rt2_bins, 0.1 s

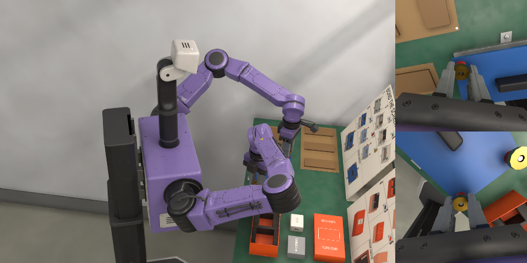R 359 -5 78, 0 0 -100, 63 -78 0, 25. L 527 154 77, 0 0 -100, -66 -75 0, 25. Base. Camera -98 -1337 1325, 14 79 -59, 98 -18 0

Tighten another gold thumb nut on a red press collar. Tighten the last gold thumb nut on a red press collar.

0 128 128 128 128 128 85 254 128 129 128 128 128 86 254 128 128 128
